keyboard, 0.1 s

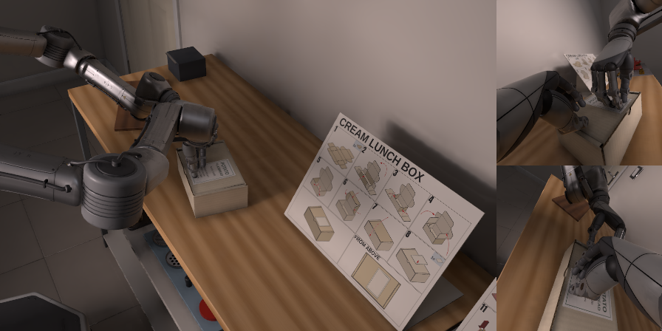R -140 831 1086, 0 100 0, -15 0 99, 17, tips 15 29 136, 25 63 135, 7 63 135, -11 64 132. L -129 824 1183, 31 75 -59, -84 51 20, 19, tips 16 -34 134, 25 -69 135, 7 -70 136, -12 -70 131. Base. Camera 920, 0 60 80, 100 0 0

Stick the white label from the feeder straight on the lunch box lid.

R> d10 w4 x8 L> z21 thumb -1 1 0
